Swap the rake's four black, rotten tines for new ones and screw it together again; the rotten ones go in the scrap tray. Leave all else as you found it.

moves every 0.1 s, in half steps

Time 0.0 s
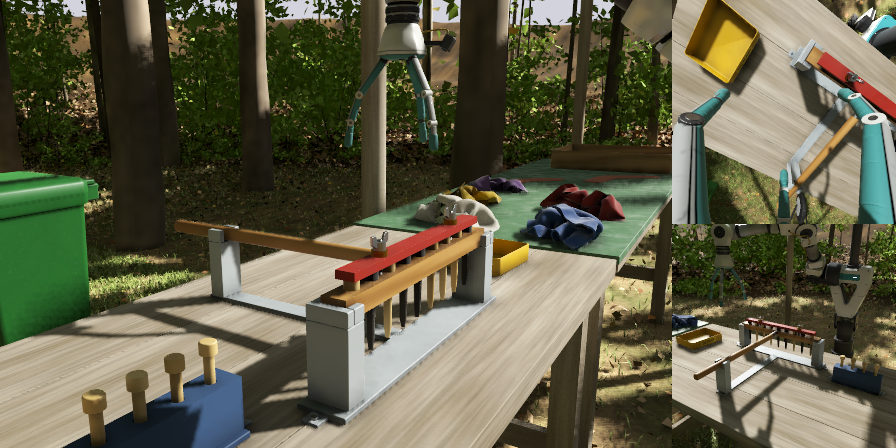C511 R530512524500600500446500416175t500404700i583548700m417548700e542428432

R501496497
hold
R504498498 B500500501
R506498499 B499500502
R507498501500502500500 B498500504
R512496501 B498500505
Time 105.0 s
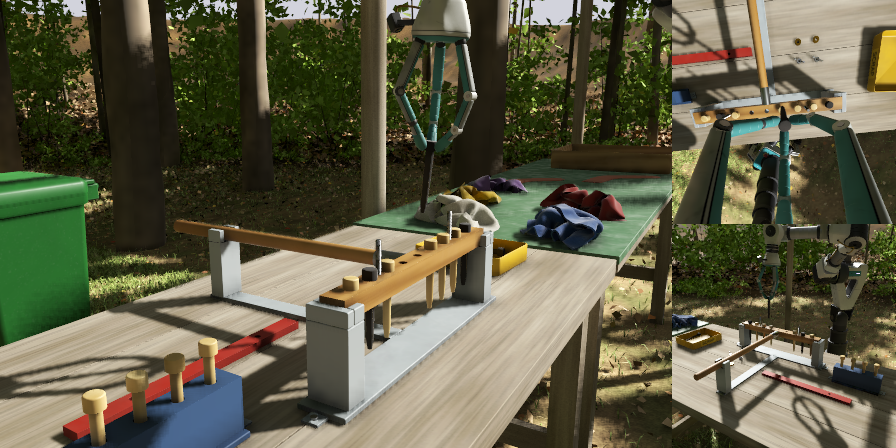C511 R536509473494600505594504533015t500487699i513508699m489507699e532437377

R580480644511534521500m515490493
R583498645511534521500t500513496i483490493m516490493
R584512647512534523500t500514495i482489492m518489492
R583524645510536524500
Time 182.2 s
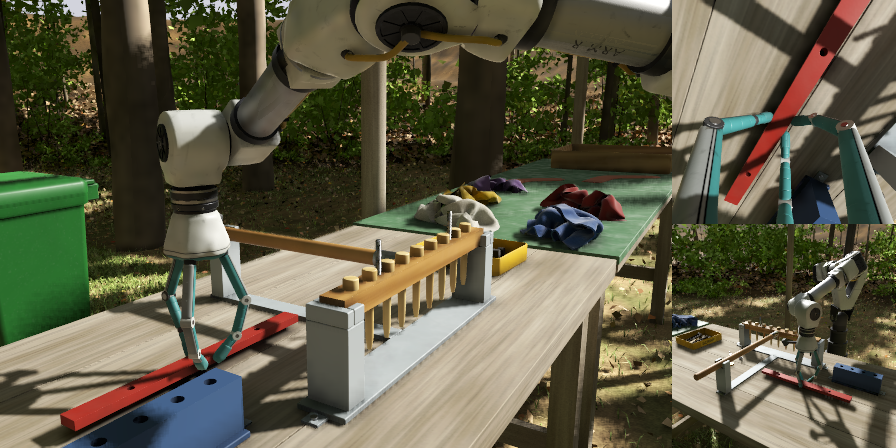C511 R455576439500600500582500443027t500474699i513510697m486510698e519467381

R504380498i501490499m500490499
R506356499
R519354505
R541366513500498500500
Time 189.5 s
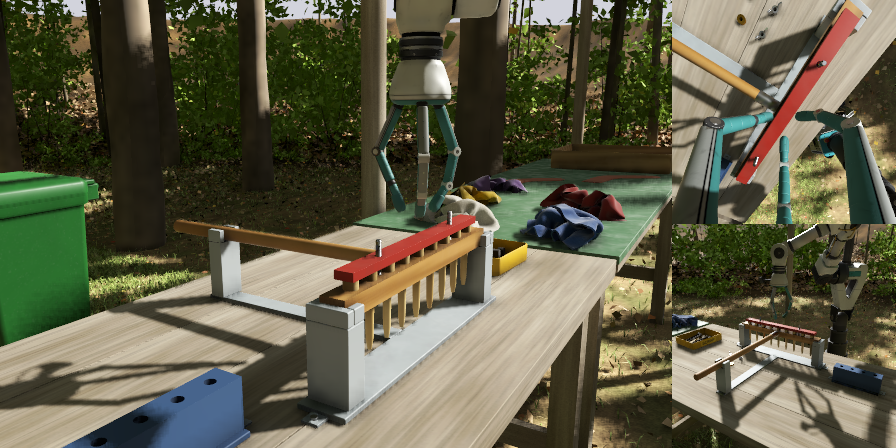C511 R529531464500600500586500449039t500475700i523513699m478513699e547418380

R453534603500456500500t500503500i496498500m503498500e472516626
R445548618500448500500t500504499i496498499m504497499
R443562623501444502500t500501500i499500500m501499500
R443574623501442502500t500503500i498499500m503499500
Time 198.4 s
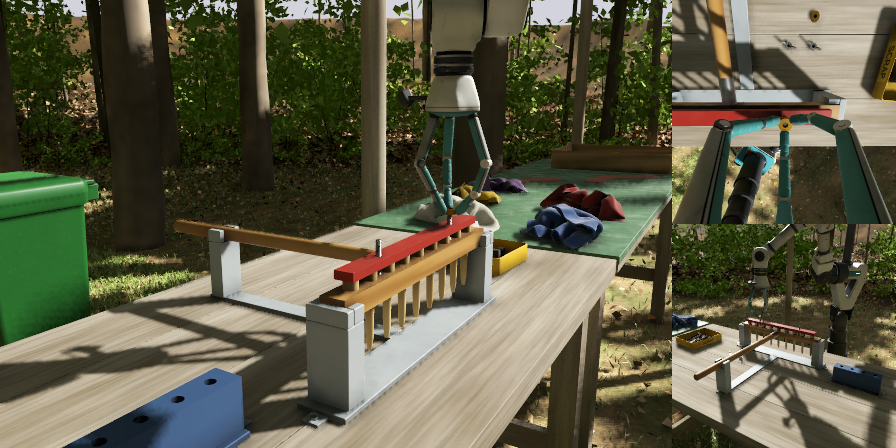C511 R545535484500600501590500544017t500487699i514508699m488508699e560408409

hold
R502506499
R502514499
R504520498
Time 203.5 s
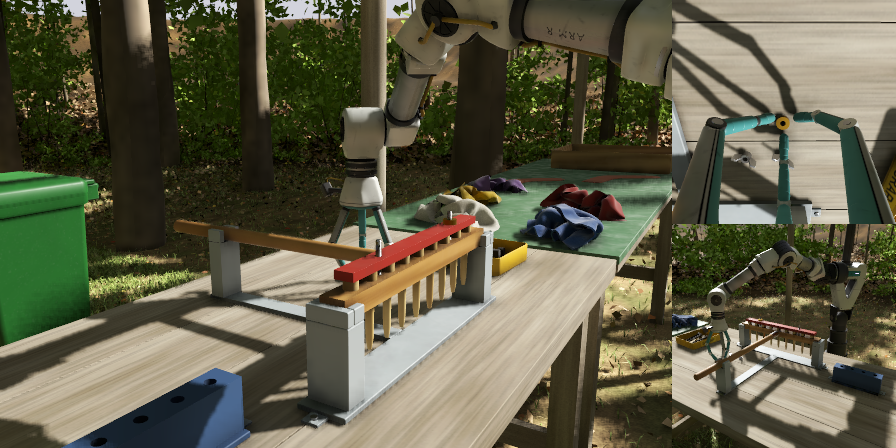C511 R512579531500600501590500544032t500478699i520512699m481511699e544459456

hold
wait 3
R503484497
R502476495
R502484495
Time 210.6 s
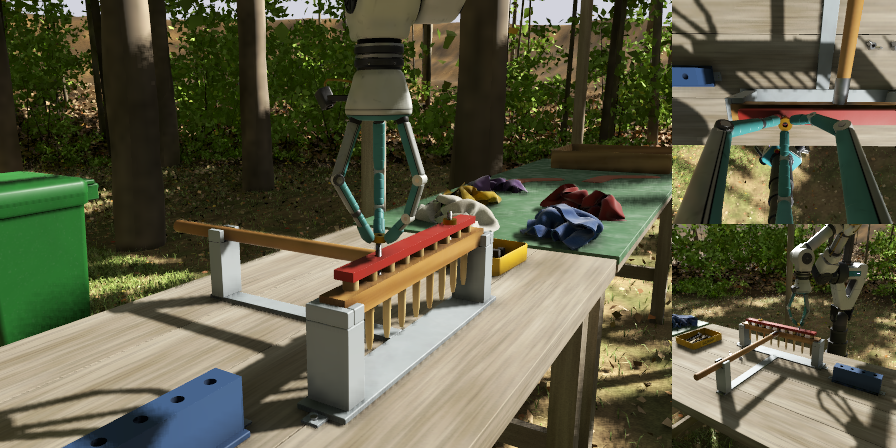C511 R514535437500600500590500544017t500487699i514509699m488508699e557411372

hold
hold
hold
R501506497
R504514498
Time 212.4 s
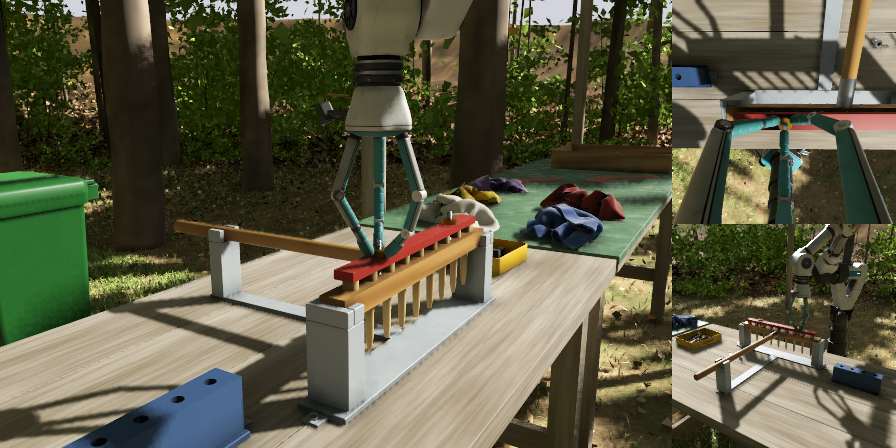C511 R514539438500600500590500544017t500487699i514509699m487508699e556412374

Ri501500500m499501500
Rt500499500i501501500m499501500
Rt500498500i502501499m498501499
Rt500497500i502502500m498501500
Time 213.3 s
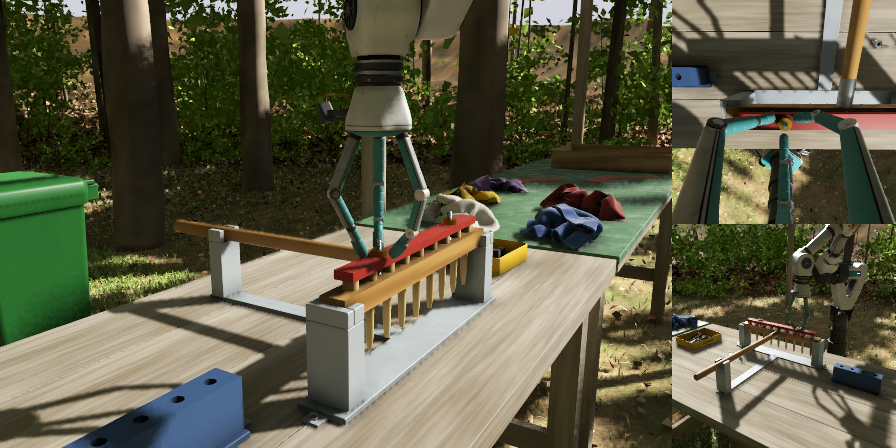C511 R514539438500600500590500544032t500478700i520511699m481511700e556412374

R503458501500504500500
R506444513500512500500m498501500
R508442529500522500500
R512460562500536500500
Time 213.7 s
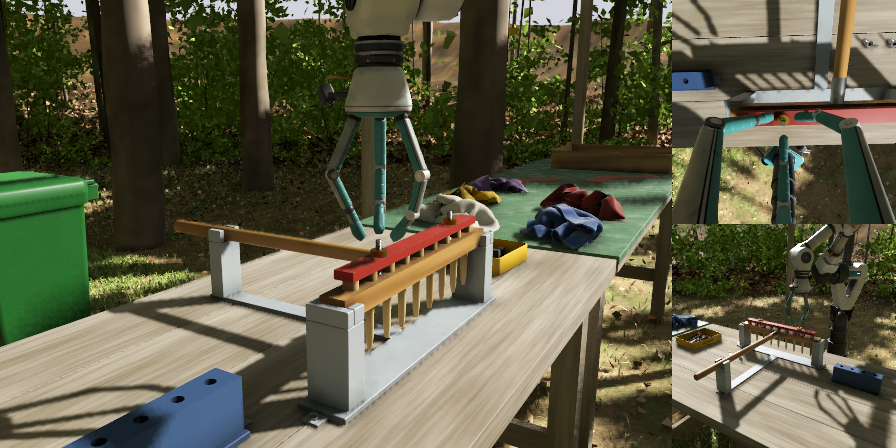C511 R514533439500600500592500540037t500475700i521513699m478512700e557411372

R516484596500550500500
R519506625500562500500
R524520645500570500500
R525530653502574499500
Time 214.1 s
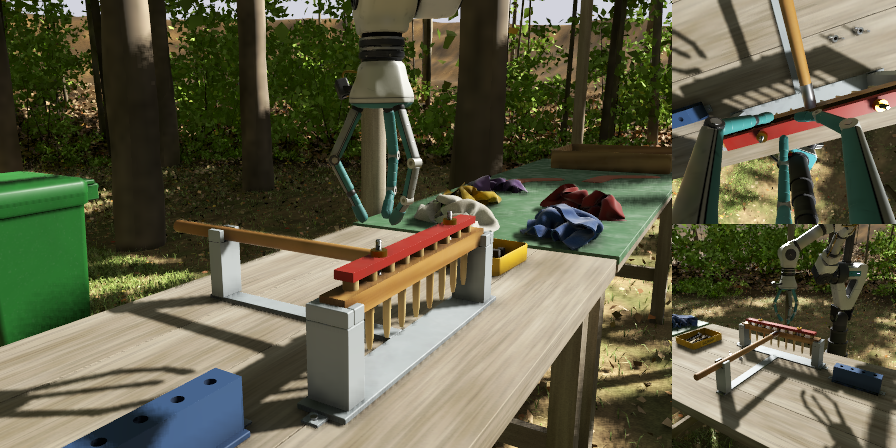C511 R516532456500600499599500511037t500475700i521513699m478512700e550415382

R525538653502576499500
R525550648502576499500
R524562645502576499500
R524576640503576501500
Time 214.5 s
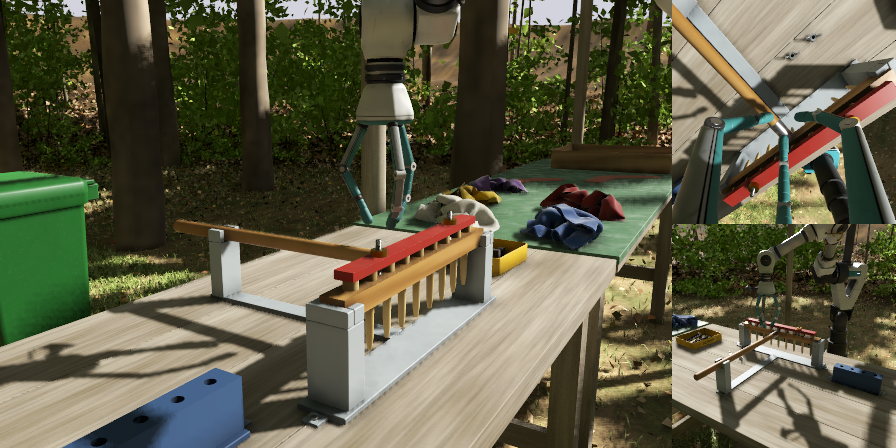C511 R519538477500600499597499475037t500475700i521513699m478512700e540424400

R524588636503576501500
R524596629503578501500
R523600627503578501500
R521598624503576501500
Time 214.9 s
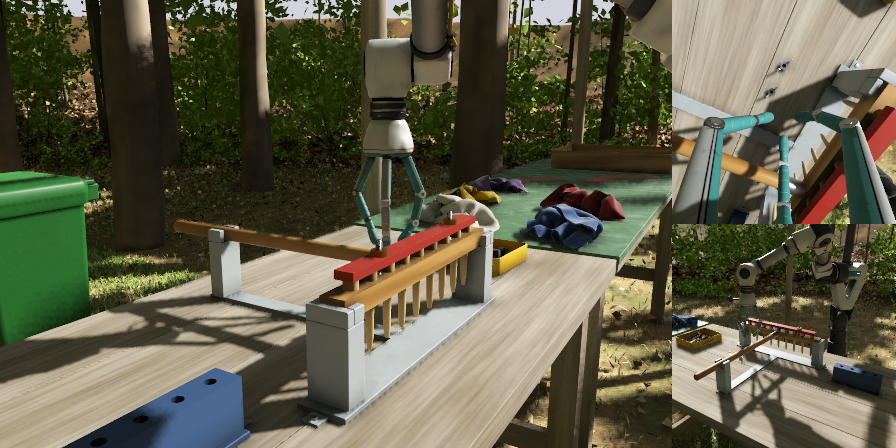C511 R523554501501600499575499434037t500475700i521513699m478512700e533438418

R520594620503574501500
R519582603503562501500
R516566581501546502500
R512542552501528502500
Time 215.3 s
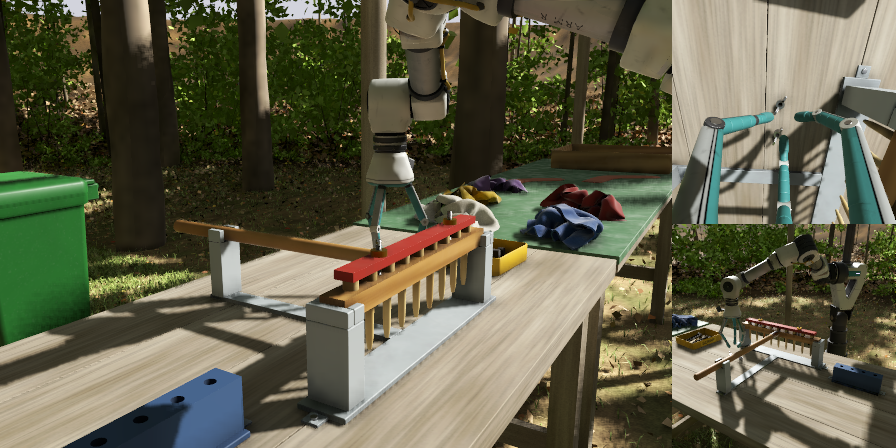C511 R525568518501600499548499412037t500475700i521513699m478512700e532453434

R508522527
R505508511
hold
hold
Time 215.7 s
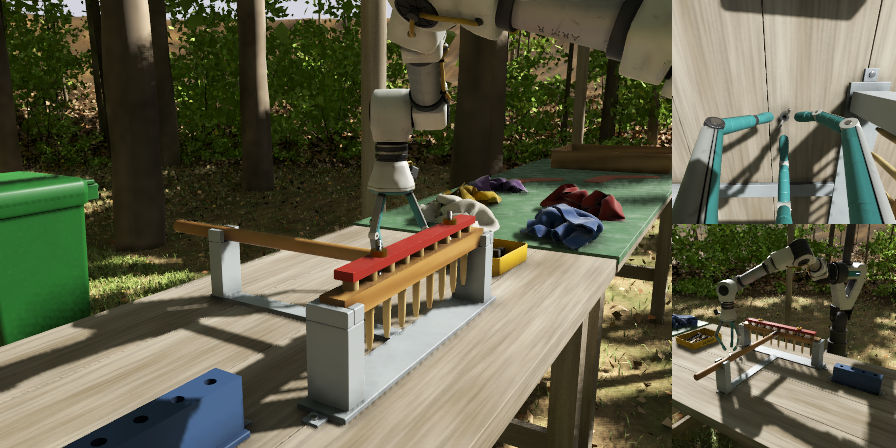C511 R526571522500600500542500409037t500475700i521513699m478512700e532456438

hold
R504520498502496499500
R503540497502494499500
R503550497
R504544498
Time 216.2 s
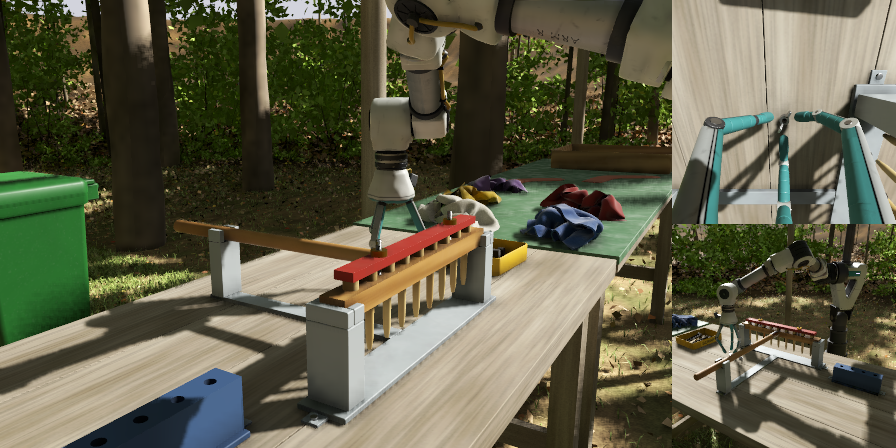C511 R526576522501600500544500410037t500475700i521513699m478512700e532459439

R504528498
hold
hold
R504500498
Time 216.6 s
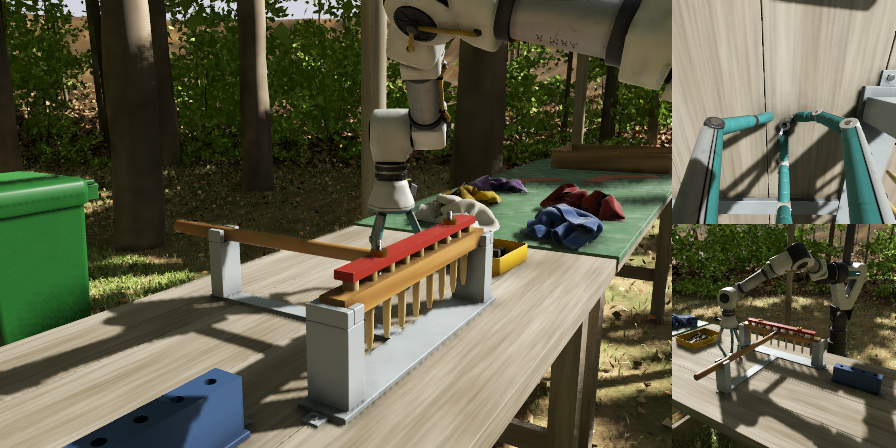C511 R526580522501600500545500411037t500475700i521513699m478512700e532460440

hold
hold
hold
R503496497499500503500t500503500i498499500m503499500
R503496497499498503500t500505500i496498500m505497500
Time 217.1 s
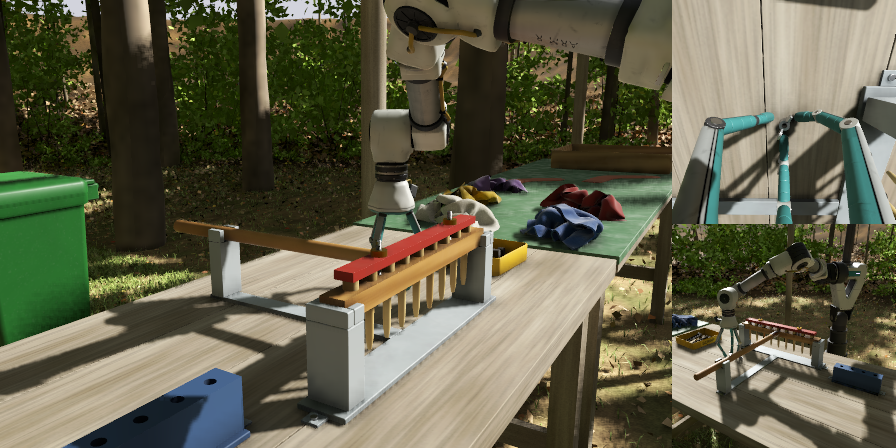C511 R526580522500600500545500411034t500477700i521512699m480512700e532460440

Rt500505500
Rt500505500i496498500m505497500
Rt500505500i496498500m505497500
Rt500505500i496498500m505497500
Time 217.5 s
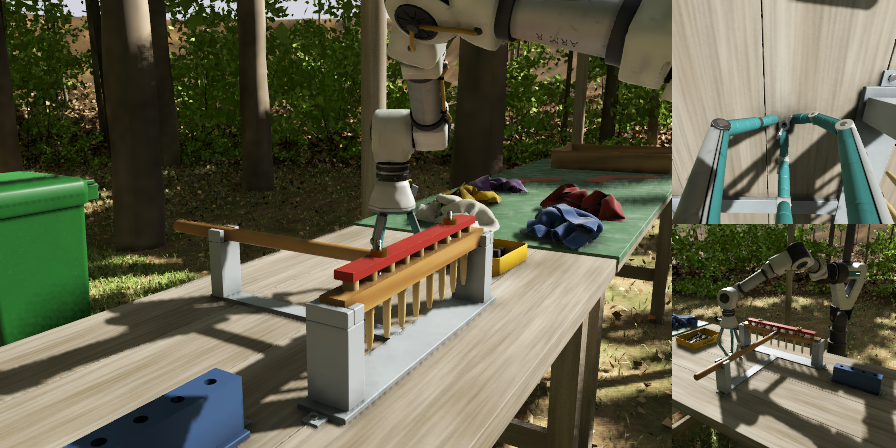C511 R526580521500600500545500411021t500484700i515509699m486508700e533460440

Rt500505500i496497500m505497500
Rt500505500i496497500m505497500
Rt500501500i496497500m501500500
R503496497i496497500
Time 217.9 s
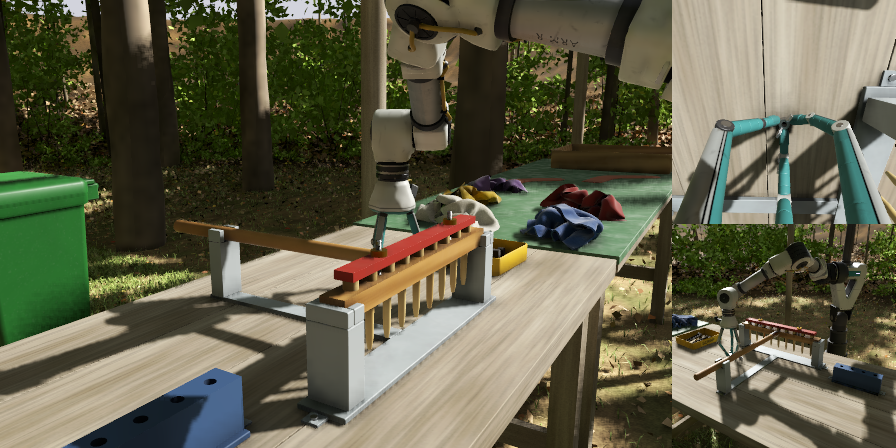C511 R526580521500600500545500411014t500486700i513508700m489506700e533460440

R503486497t500503499i498499499m503498499
R502472495t500509497i493496497m510494496
R500446485500494500500t500513496i489493495m515491494
R497420469500488500500t500511496i488492495
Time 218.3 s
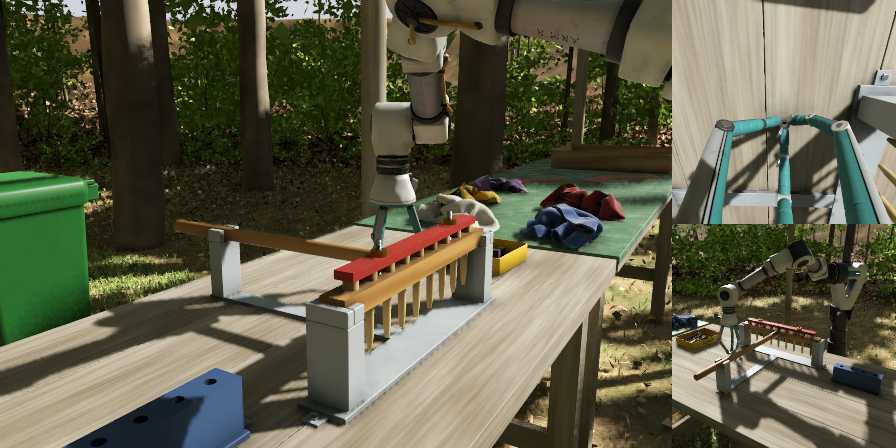C511 R526576521499600500547500412012t500488699i512508699m491506699e532458439

R493402440500480500500
R490392413500476500500i487491495
R489390389500474500500t500510497
R488392378500474500500i487491494
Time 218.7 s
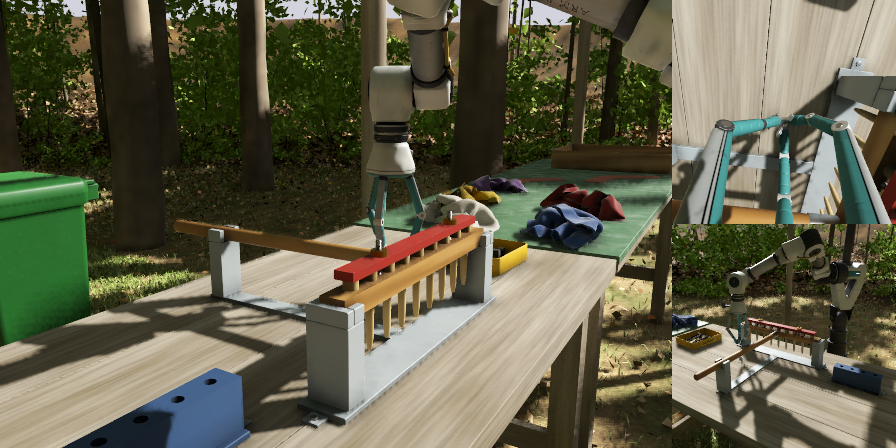C511 R524560508499600500557501418011t500488699i511508699m491506699e531446426

R486394373500474500500t500512496i486490494m514491494
R486396373499472498500i485489493m515490493
R485400371499472498500m516490493
R485408367497472499500t500514495i484489493m517490493
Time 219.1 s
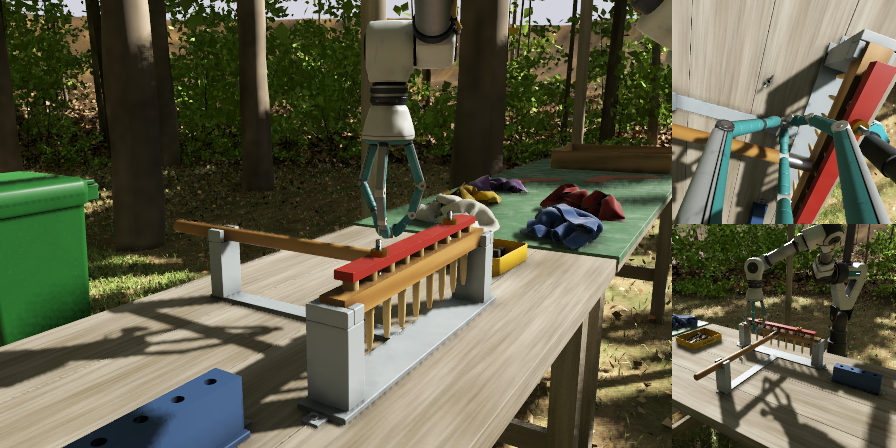C511 R521544488499600501569501427011t500488699i511507699m491505699e533434405

R485418360498472501500i483489493
R484432354498472501500e537456379
R483442350498472501500e541464375
R481450347499474498500e544472376
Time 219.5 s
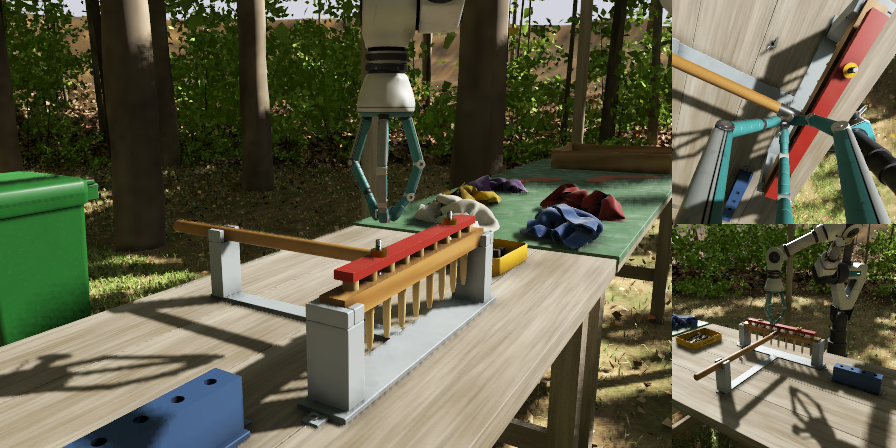C511 R518534465499600500579501438011t500488699i511507699m491505699e539425384

R481454347499474498500e549480376
R484458352499474498500
R487464375498478501500
R492472401498484501500
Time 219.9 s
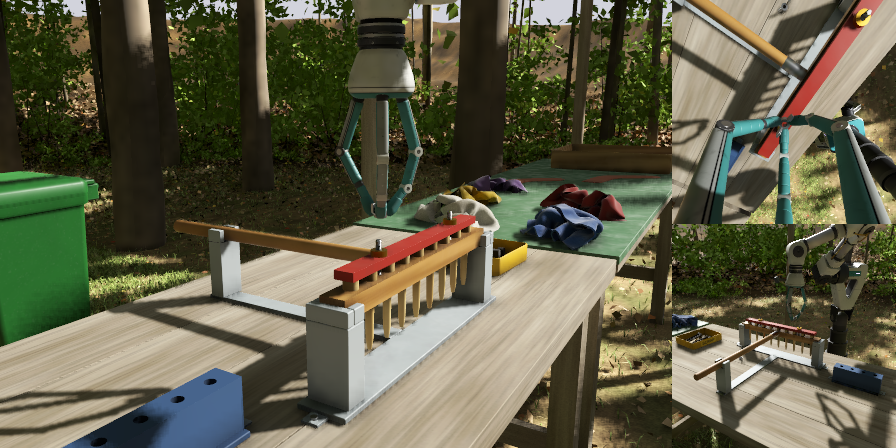C511 R515527444499600500586501449011t500488699i511507699m491505699e548422364

R495482439
R496490467
Ri483488492
hold
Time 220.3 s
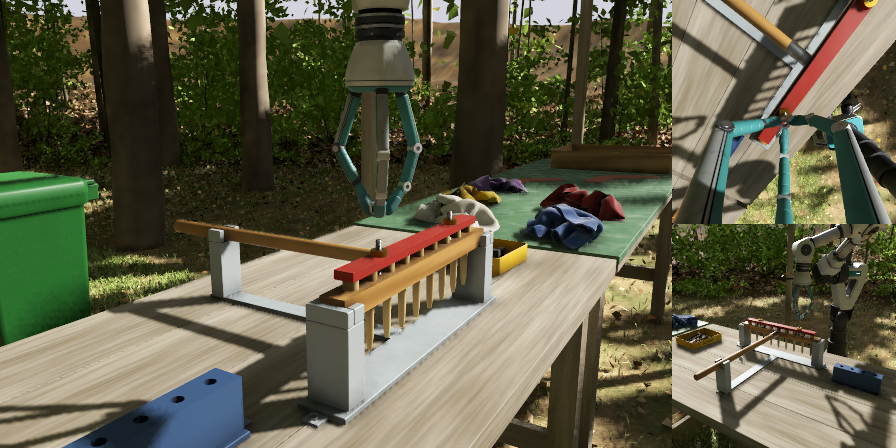C511 R514526438499600500587501452011t500488699i511507699m491505699e551422358

hold
R504496498
hold
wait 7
R503516497
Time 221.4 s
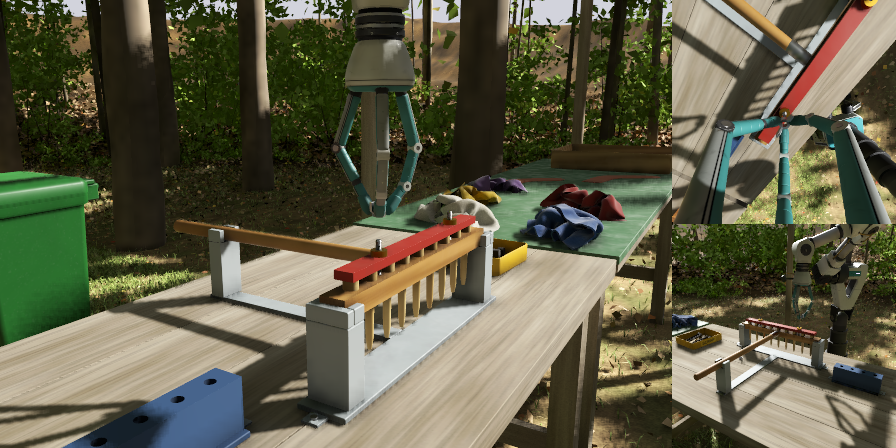C511 R514526438499600500587500452011t500488699i511507699m491505699e551422358

R503532497
R503542497501500497500i484487492m517491493
R503540497
R504532498
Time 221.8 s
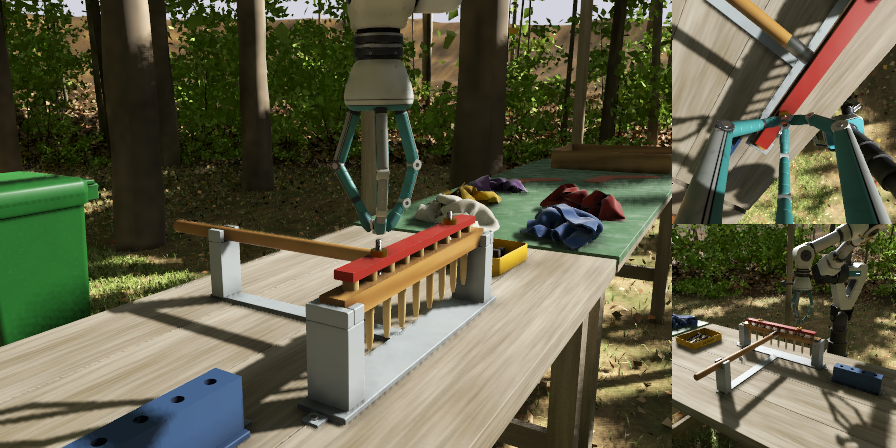C511 R514532438500600500587500451011t500488699i512507699m492506699e549424358

R503524497
hold
R502506499
hold
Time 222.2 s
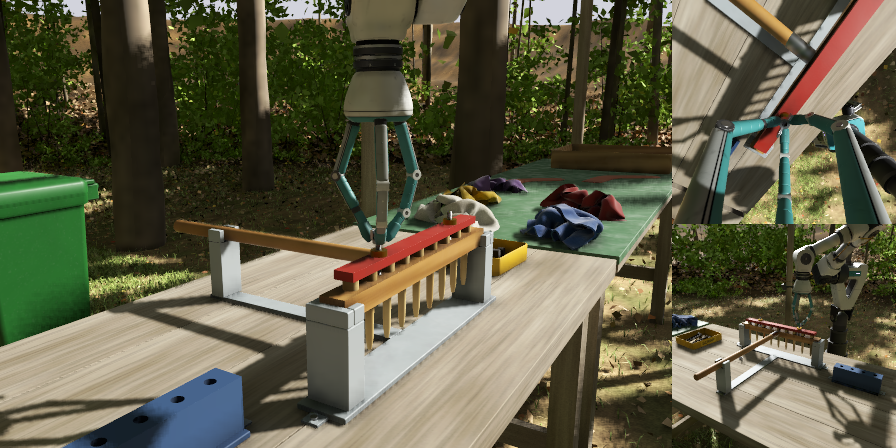C511 R514535437501600500587500452011t500488699i512506699m492506699e548425359

hold
hold
Rt500510496i486491494m511492495
R502500499t500503499i495497499m504497499
R503502501500502500500t500499500i501500500m500501500
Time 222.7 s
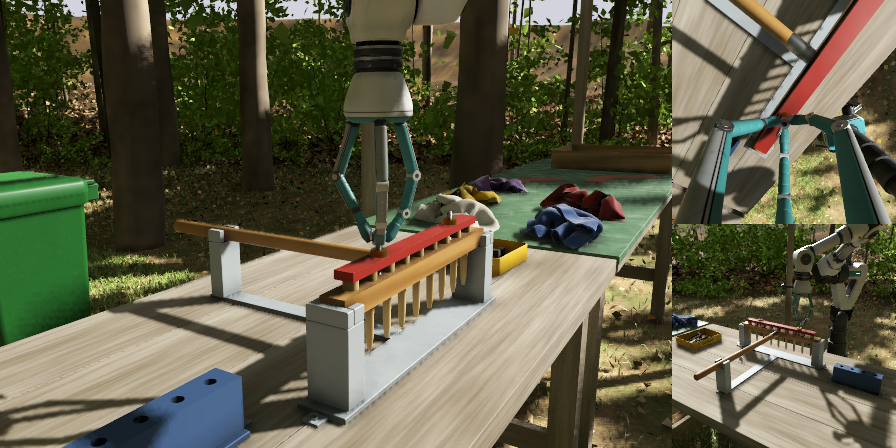C511 R514535438500600500587500452011t500487699i512507699m491505699e547426359

R503502501500504500500t500499500i502501500m499501500
R503502501500518500500t500499500m499501500
R502500499501534502500t500498500i502501500m499501500
R504498498501558502500t500496500i504501500m497501499
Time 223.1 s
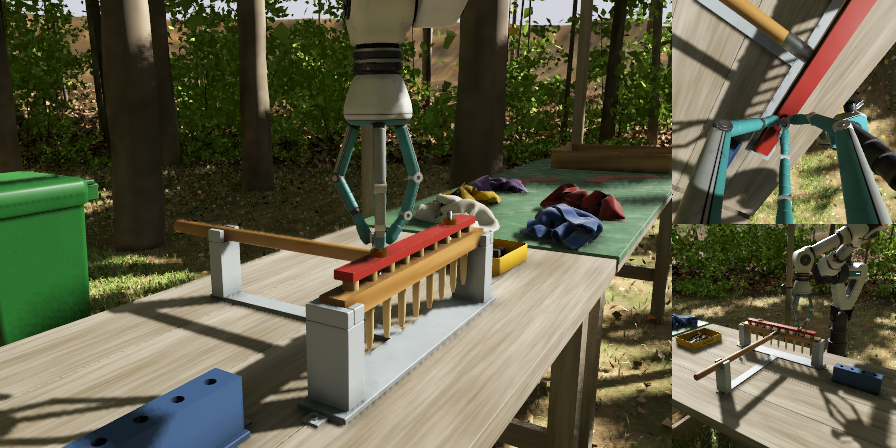C511 R514536438501600500584500445016t500485699i514508699m490508700e546427358

R504496498500582500500i503501500m497501499
R502496499500610500500t500499500i501500500m497500499e472544482
R502498499500634500500i499500500m497499500
R500498500500652500500
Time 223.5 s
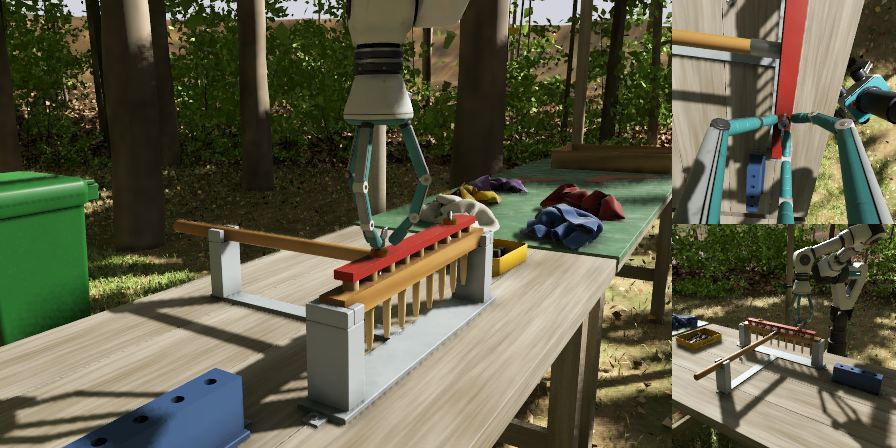C511 R514536438500600500545500411022t500483699i516509699m488511699e543433355

R502498499500660500500m497497500e469560479
R502498499500664500500m497496500
R502498499500656500500
R503496501500616500500m497496501
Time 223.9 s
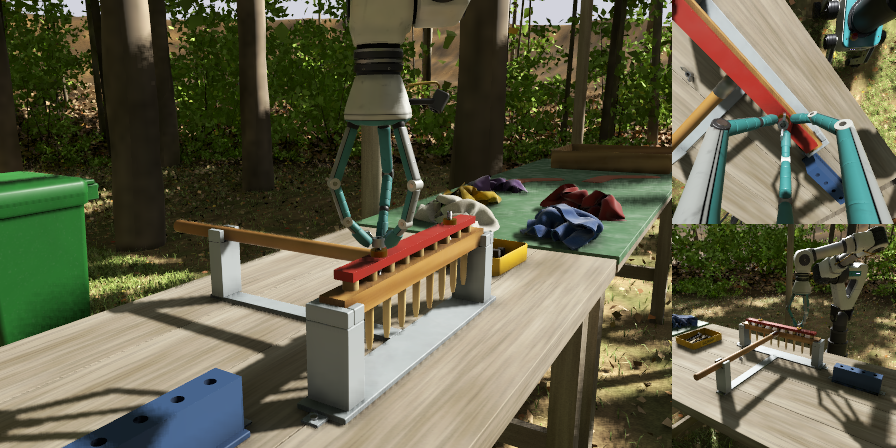C511 R514536438500600500463500407022t500483699i516509699m487510699e539442351

Rm497496501
R503496501500530500500m498495501
hold
hold
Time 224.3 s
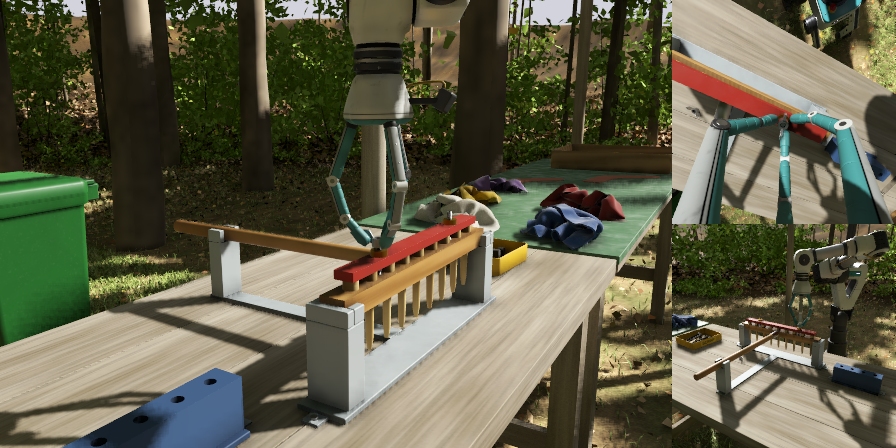C511 R514536438500600499438500422021t500483699i516509699m487509700e538445350

hold
Rm498496499
Rt500498500i501501500m495497499
R502494499t500492500i506504500m488501499
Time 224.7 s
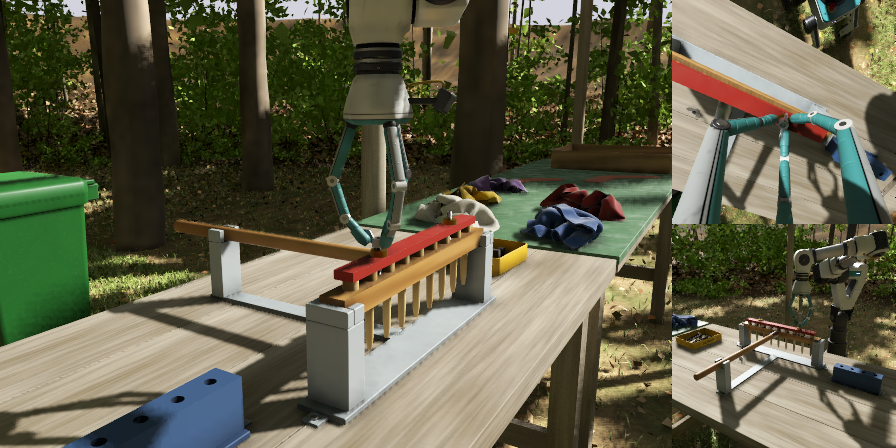C511 R514536438500600499437500422022t500483699i516509699m486509699e538445350

R500490500t500487500i511506500m482504500
R504490498i509505500m482505500
R508494492m491505500
R508496479m502503500e510496487
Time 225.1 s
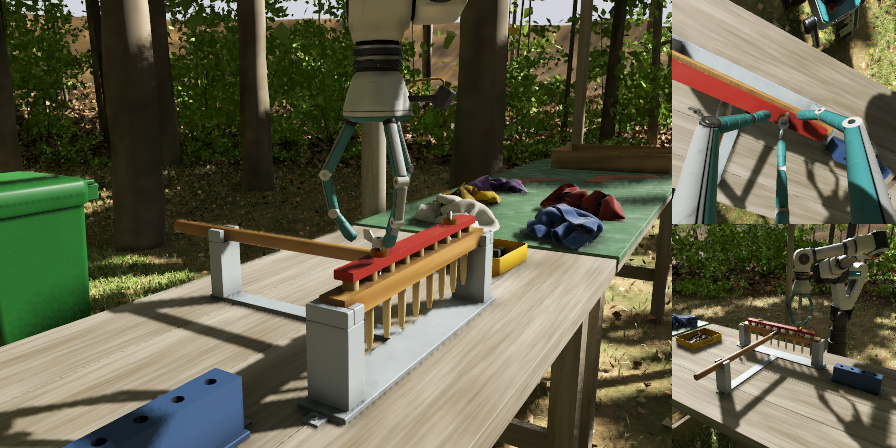C511 R514535438500600500437500422051t500470699i526515699m467514699e538445350

R506496469m506501500
R500496461
R494498457
R487498455500494500500
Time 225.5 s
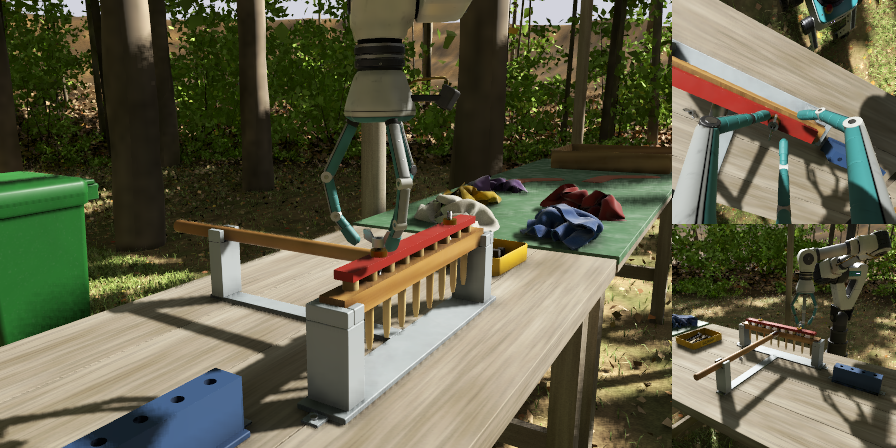C511 R514535433500600500437500422048t500470699i526515699m473515699e541445346

R483498457500488500500
R475498463500482500500
R468498472500480500500
R463498490501480502500t500505499
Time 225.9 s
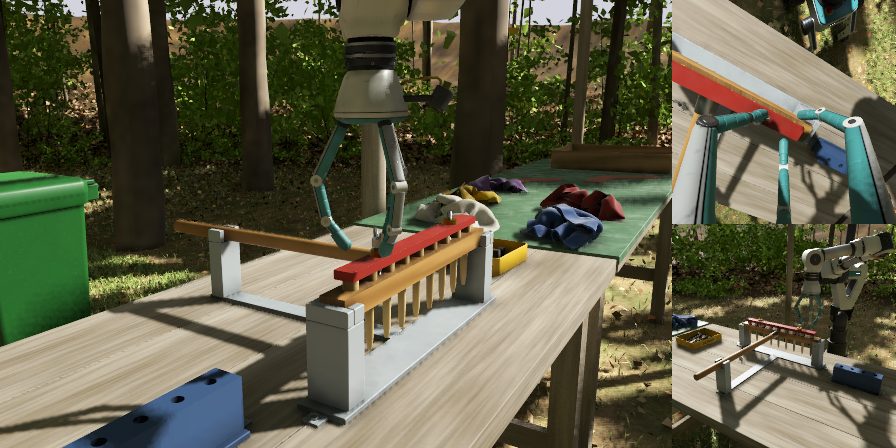C511 R511535427501600500443500418051t500466700i526515699m473515699e543446342

R463498505501480502500t500506499
R473498523501480502500
R484498533500480500500t500503500
R502498540500480500500
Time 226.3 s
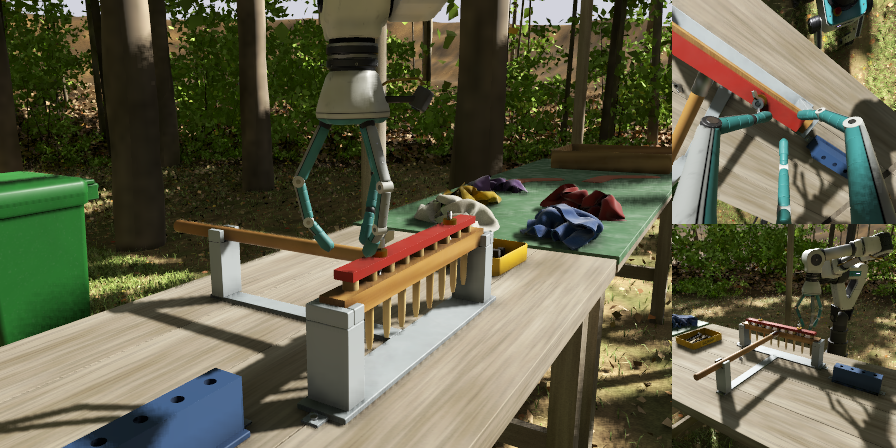C511 R506535429500600500452500412046t500473699i526515699m473515699e541446344

R518498540500478500500t500499501
R535498530500478500500t500497501e495478528
R546498519500480500500t500495501
R551498502500480500500t500493501
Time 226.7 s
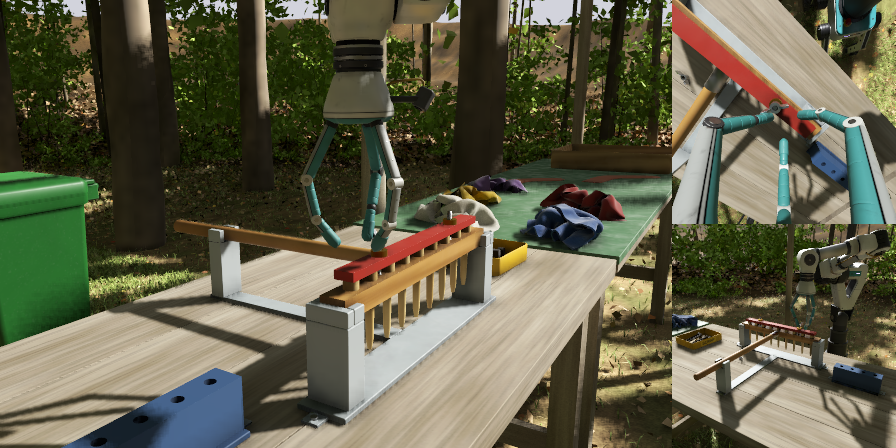C511 R509535434501600500462500407045t500475699i526515699m473515699e540443349

R551498487501480502500t500493501
R544500470500480500500t500493501
R534500459500480500500
R517498453500480500500
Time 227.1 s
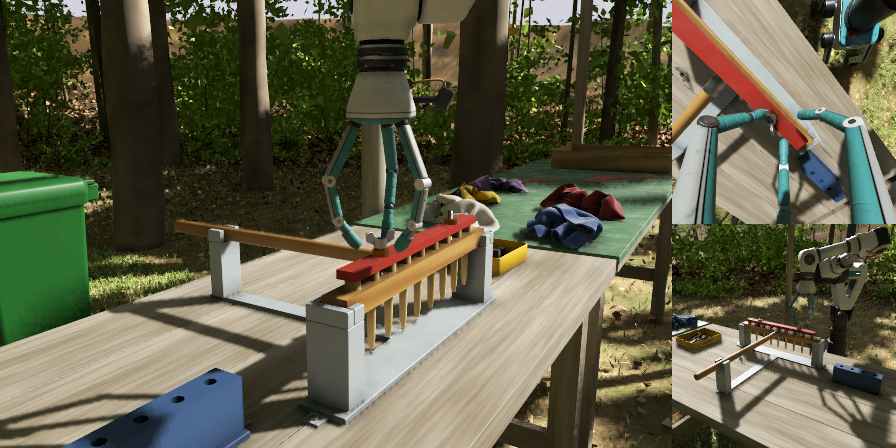C511 R515535432500600500473500404052t500465700i526515699m473515699e543441345

R501498452500480500500t500503499
R484498459499480498500t500505499
R471498469499480498500t500508499
R463498486498480501500t500511499
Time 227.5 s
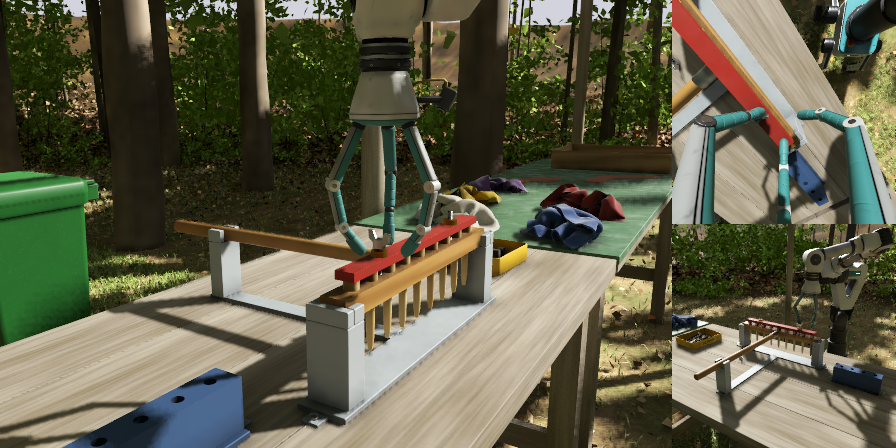C511 R515535426501600500482500402053t500462700i526515699m473515699e546442341

R458498503499478503500t500511498
R468500521498478501500t500505499
R483500536500478500500
R501498541500478500500
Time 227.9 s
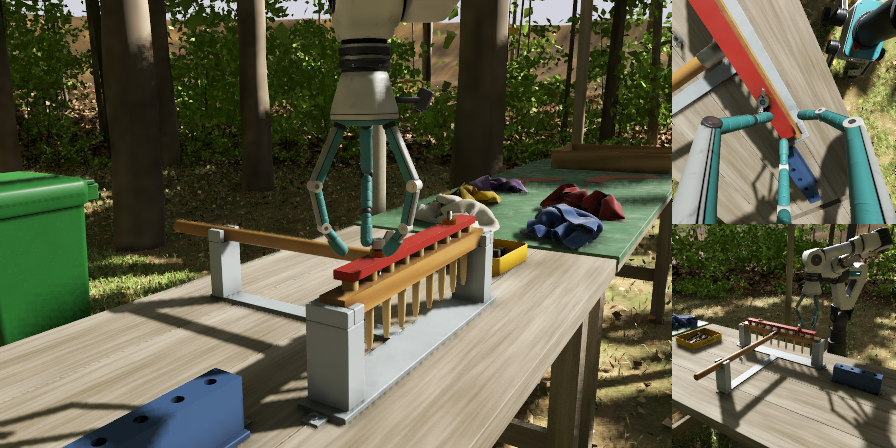C511 R509535427500600500492500400045t500474698i526515699m473515699e543442345

R518498540500480500500t500497501e486482539
R533498529500480500500t500495501
R542500521500480500500t500493501
R537498510t500492501
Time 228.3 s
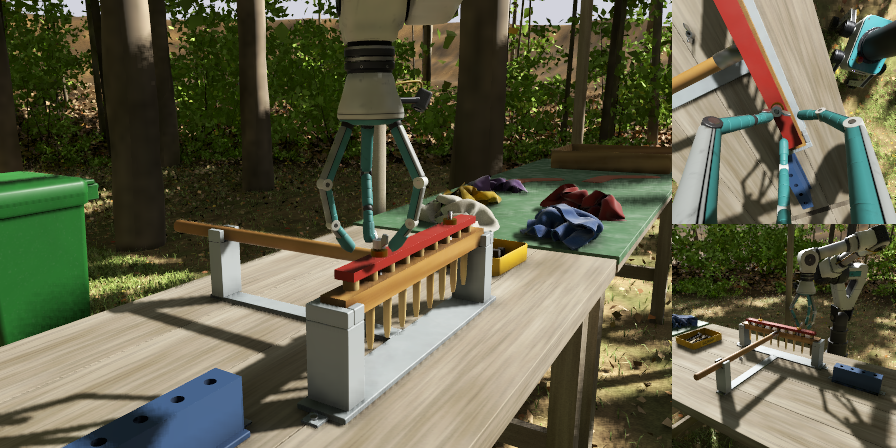C511 R512536433501600500505500400046t500473699i526515699m473515699e542439349

Rt500494501
Rt500495501
Rt500497501
hold
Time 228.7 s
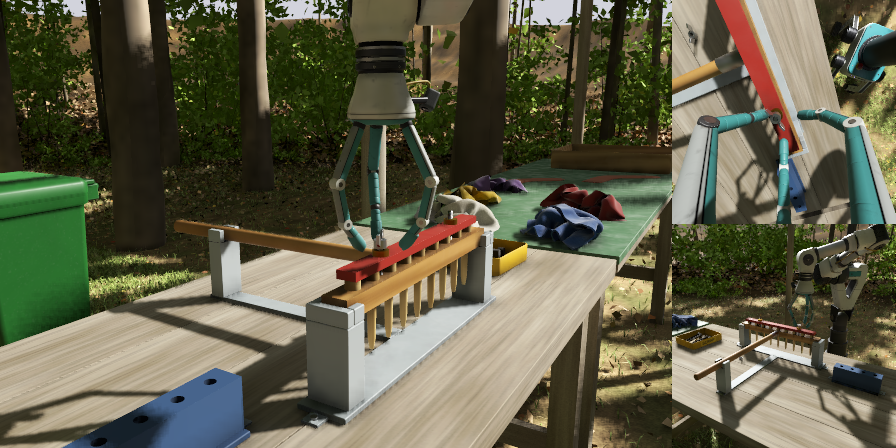C511 R515536434500600500509500400050t500467700i526515699m473515699e543438349

Rt500500501
Rt500501500
R505498498500500500500
R516498493500494500500t500502499
